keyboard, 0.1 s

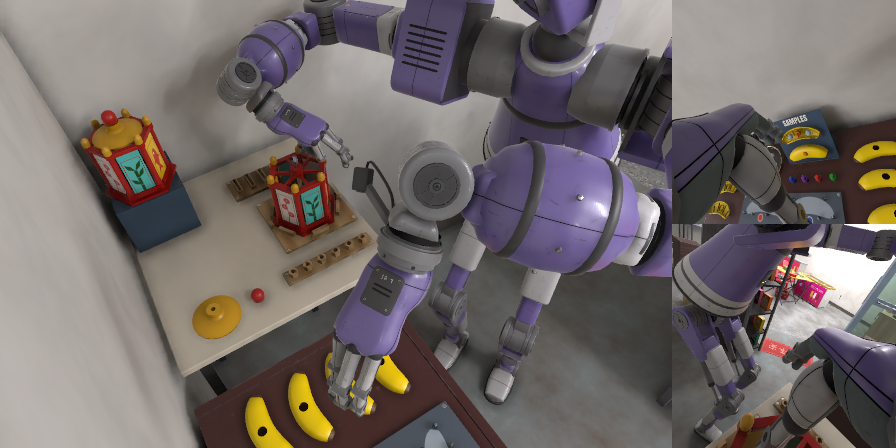R -81 650 773, 25 96 11, 83 -15 -53, 96, tips 15 -9 124, 24 103 125, 6 104 125, -10 40 66. L -7 516 259, 0 100 0, 58 0 82, 96, tips 15 12 123, 21 -106 124, 4 -106 125, -13 -107 122. Base. Camera 1632, -6 75 66, 100 8 0

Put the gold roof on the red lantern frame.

R> a7 r12 s9 e3 x22 thumb 0 2 0 index 0 -3 0 middle 0 -3 0
